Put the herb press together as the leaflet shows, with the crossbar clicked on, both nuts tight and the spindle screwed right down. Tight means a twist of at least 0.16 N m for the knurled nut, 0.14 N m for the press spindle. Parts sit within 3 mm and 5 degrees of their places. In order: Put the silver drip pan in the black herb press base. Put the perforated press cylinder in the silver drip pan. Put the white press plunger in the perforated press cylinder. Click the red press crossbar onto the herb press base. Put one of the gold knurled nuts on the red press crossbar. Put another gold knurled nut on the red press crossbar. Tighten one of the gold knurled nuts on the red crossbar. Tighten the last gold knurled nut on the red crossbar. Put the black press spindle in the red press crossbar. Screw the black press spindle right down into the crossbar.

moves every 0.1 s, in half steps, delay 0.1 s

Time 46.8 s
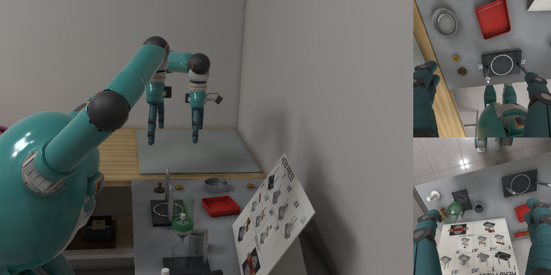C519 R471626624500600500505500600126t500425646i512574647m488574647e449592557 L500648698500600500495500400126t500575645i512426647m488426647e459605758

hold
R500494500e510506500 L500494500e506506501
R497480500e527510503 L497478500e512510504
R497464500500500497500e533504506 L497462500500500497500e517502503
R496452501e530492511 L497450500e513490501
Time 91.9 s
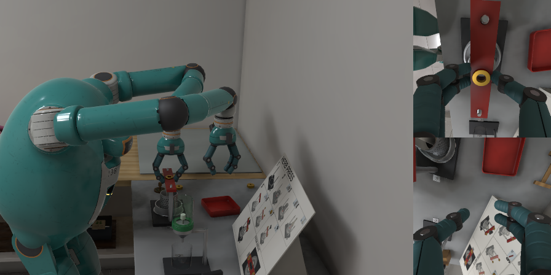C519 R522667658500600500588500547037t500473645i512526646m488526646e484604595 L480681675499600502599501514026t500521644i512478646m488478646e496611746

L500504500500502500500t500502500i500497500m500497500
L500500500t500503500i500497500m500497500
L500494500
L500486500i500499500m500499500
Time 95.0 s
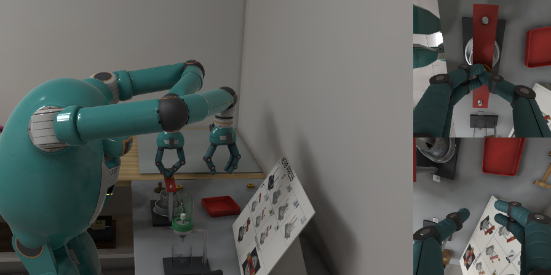C519 R522667658500600500588500547037t500473645i512526646m488526646e484603595 L480677674500600500599500513000t500504641i512495644m488495644e495608747

L498508501t500505503i500497502m500496502
L498512501t500506503i500495502m500496502
L498516501i500497502
L500520503500500500500t500497499i500503500m500502500
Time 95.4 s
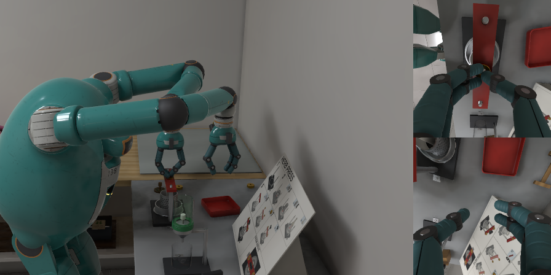C519 R522667658500600500588500547037t500473645i512526646m488526646e483603595 L480677674500600500599500513000t500507643i512494645m488493645e495609747

L500526503t500491496i500507497m500507497e502508499
L501528502t500488494i500509496m500509496
L501530502t500489495i500508497m500508497
L497530502t500495499i500504500m500502500
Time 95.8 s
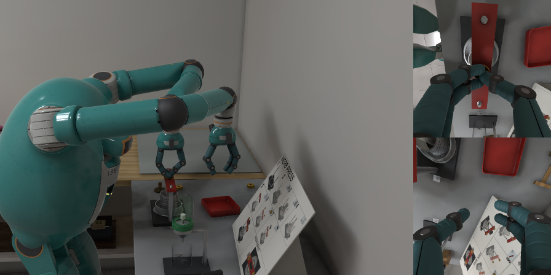C519 R522667658500600500588500547037t500473645i512526646m488526646e483604595 L480678674501600500599499514000t500504641i512497642m488497642e495608747

L498526501t500495499i500504500m500502500
Lm500503500
Lt500494498i500505499
Lt500493497m500504499
L498528501t500492497i500506499
hold
Lt500491496i500507498m500506498
hold
Lt500489495i500508497
Li500509497m500507497
Lt500488494m500508497
L498520501t500491496i500506498m500505498
L500502500t500504501i500495502m500494502
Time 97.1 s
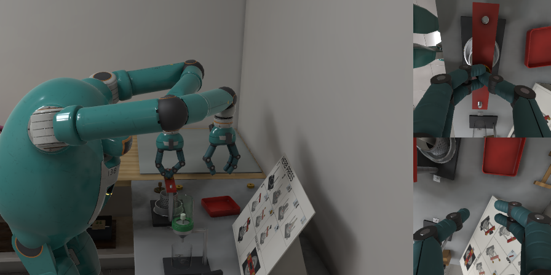C519 R522667658500600500588500547037t500473645i512526646m488526646e483604595 L480678674501600500599499514000t500503640i512497642m488497642e495608747

L506486505t500519504i500481504m500481504
L514472512t500524505i500477504m500477504
L528468526
L550476543i500490501
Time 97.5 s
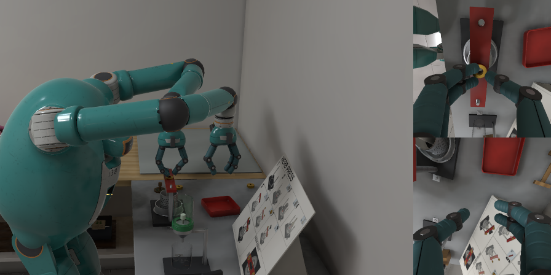C519 R522667658500600500588500547037t500473645i512526646m488526646e484603595 L481675676500600500599500513017t500518644i512484646m488483646e495607748

L568488558
L579504567
L581518570
L580526568
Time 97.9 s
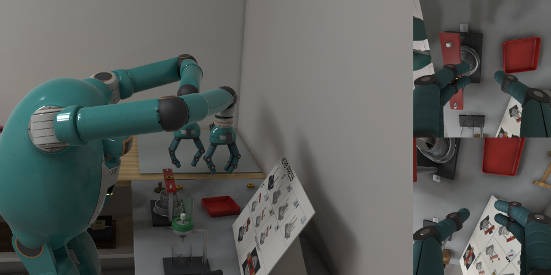C519 R522667658500600500588500547037t500473645i512526646m488526646e483603595 L498672689500600500599500513036t500528646i512474647m488474646e487607764

L579532567
L579538567e484512526
L579540567
L578540565
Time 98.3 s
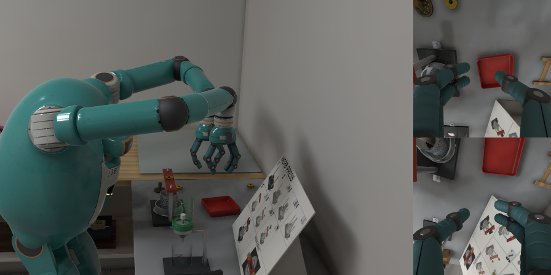C519 R522667658500600500588500547037t500473645i512526646m488526646e484603595 L513678702500600499599500513037t500528646i512474647m488474646e483609770

L577540563502500499500
L577542563
L577542563
L578542565
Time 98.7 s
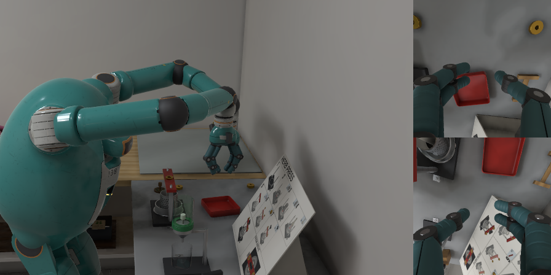C519 R522667658500600500588500547037t500473645i512526646m488526646e484603595 L531687716499600500599501513037t500528646i512474647m488474646e483614771

L577540563
L573538559
L563534551
L550528540
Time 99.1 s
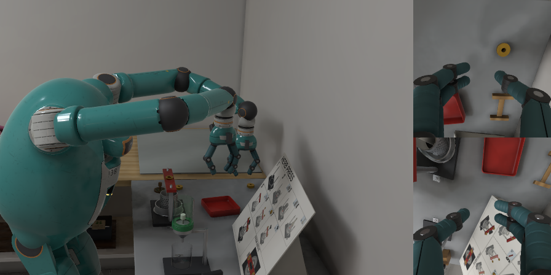C519 R522667658500600500588500547037t500473645i512526646m488526646e484604595 L548695730500600500599501513037t500528646i512474647m488474646e486621768

L533516526
L515506511
hold
hold
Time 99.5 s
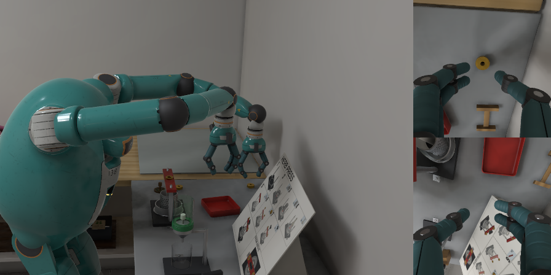C519 R522667658500600500588500547037t500473645i512526646m488526646e484604595 L556699736500600499599500513037t500528646i512474647m488474646e489624764

hold
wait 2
L498502501
hold
hold
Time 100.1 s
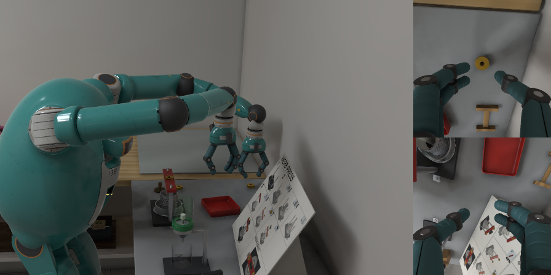C519 R522667658500600500588500547037t500473645i512526646m488526646e484604595 L556699736500600500599500513037t500528646i512474647m488474646e489624764

L500502500
hold
L500504500
L501520502
L502536503
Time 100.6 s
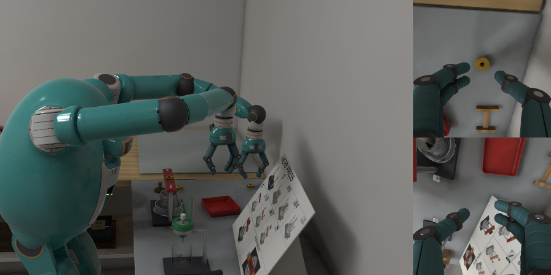C519 R522667658500600500588500547037t500473645i512526646m488526646e484604595 L556700736500600500599500514037t500528646i512474647m488474646e489625764

L501540502
L502534499
L500530500
L500524500
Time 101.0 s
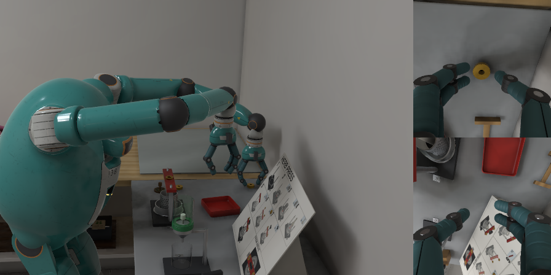C519 R522667658500600500588500547037t500473645i512526646m488526646e484604595 L556709736500600500599500514037t500528646i512474647m488474646e489630762

L500514500
hold
hold
L500502500501500502500t500495500i500504500m500504500
Lt500488500i500512500m500512500
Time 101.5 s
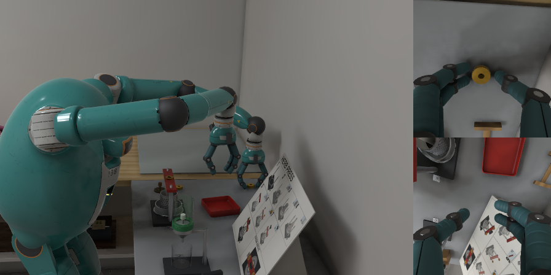C519 R522667658500600500588500547037t500473645i512526646m488526646e484604595 L556711736500600500599500514037t500528646i512474647m488474646e490631761

hold
Lt500491497i500506498m500506498
Lt500486494i500510496m500509496
Lt500479490i500515493m500513494
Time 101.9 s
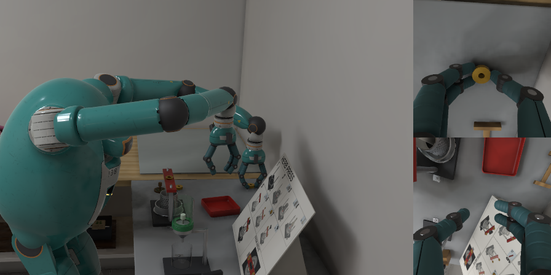C519 R522667658500600500588500547037t500473645i512526646m488526646e484604595 L557711736500600500599500514020t500520646i512482647m488483647e490631761

L500498500t500481491
L500486500t500481492i500517494m500514495
L499470498
L496454491
